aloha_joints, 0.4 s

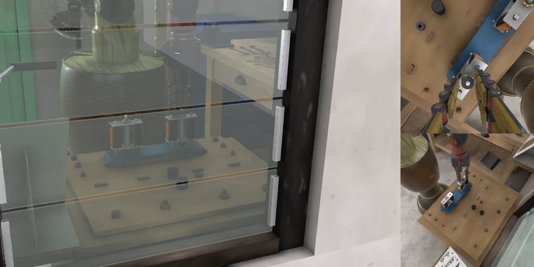R joints -5 -1 41 104 0 35 -119, 483 41 161, 1 0 -100, -83 -56 -1, 28. Torso joints 254. Base. Camera 1772 -566 596, -83 43 -34, 45 89 2
[-0.087, -0.014, 0.717, 1.819, 0.000, 0.603, -2.079, 0.21, 0.254, 0.000, 0.000, 0.000]

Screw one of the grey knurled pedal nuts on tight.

[-0.089, -0.014, 0.715, 1.825, -0.006, 0.597, -2.887, 0.21, 0.254, 0.000, 0.000, 0.000]
